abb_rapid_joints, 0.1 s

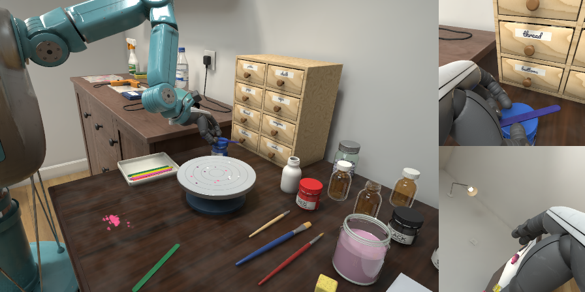R joints 21 22 -8 130 52 -33 72, 535 -105 997, 26 96 11, 96 -27 9, 96, tips 15 -12 123, 21 106 124, 4 106 125. L joints -7 118 -27 126 -135 77 27, 360 608 807, 49 42 -77, 65 -76 0, 13, tips 17 -27 106, 17 -67 108, 7 -43 73. Torso joints 172. Camera 951 150 1124, -72 56 -41, 60 80 4
T_ROB_R: MoveAbsJ [21.3,21.6,-7.6,129.8,51.6,-33.0,72.5], vmax, fine, tool0;
T_ROB_R: g_MoveTo 96.0;
T_ROB_R: Set_thumb [15.0,-12.0,123.1];
T_ROB_R: Set_index [21.2,105.6,124.3];
T_ROB_R: Set_middle [4.0,106.3,125.3];
T_ROB_L: MoveAbsJ [-7.2,118.0,-26.5,125.9,-135.5,76.7,27.0], vmax, fine, tool0;
T_ROB_L: g_MoveTo 13.2;
T_ROB_L: Set_thumb [17.2,-26.9,106.2];
T_ROB_L: Set_index [17.3,-66.7,107.5];
T_ROB_L: Set_middle [6.6,-43.4,73.1];
Set_torso [172.1];

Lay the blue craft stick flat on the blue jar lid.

T_ROB_L: MoveAbsJ [-5.4,119.5,-27.5,126.8,-134.3,76.2,26.7], vmax, fine, tool0;
T_ROB_L: g_MoveTo 20.0;
T_ROB_L: Set_thumb [16.2,-20.9,106.3];
T_ROB_L: Set_index [16.3,-72.7,107.5];
T_ROB_L: Set_middle [6.5,-43.2,74.0];
